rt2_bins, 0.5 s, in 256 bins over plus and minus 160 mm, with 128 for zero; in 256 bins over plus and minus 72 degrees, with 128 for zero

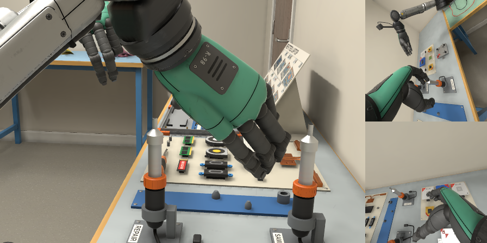R 536 -226 272, 4 75 -66, 88 -34 -33, 96, tips 15 -12 123, 21 106 124, 4 106 125, -13 107 122, -28 104 102. L 357 54 282, 27 11 -96, -35 94 0, 45, tips 15 -16 125, 24 -77 125, 6 -77 125, -10 -41 65, -22 -39 59. Camera 479 -702 402, 2 96 -26, 100 -2 2

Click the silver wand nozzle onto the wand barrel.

0 128 128 128 128 128 128 0 128 128 128 128 128 128 128 128 128 128 128 128 128 128 128 127 129 128 129 127 128 135 128 128 128 128 128 128 128 128 128 128 128 128 129 128 128
